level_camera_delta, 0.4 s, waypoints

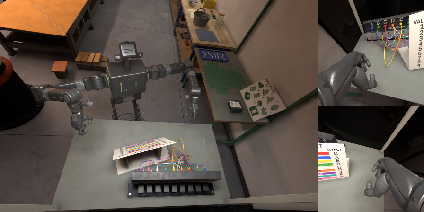R -301 863 397, 33 93 13, -22 21 -95, 22, tips 17 21 106, 17 72 107, 6 44 74, -10 40 66, -22 39 59. L 395 1001 608, -31 93 -19, -52 0 85, 15, tips 17 -26 107, 18 -68 108, 7 -43 74, -10 -40 66, -22 -39 60. Base. Camera 2057, 12 81 57, 99 -15 0

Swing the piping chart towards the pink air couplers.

R501501498500500500499t500500500i500500500m500500500l500500500 L500500500500500500501t500500500i500500500m500500500r500500500l500500500 B500500500
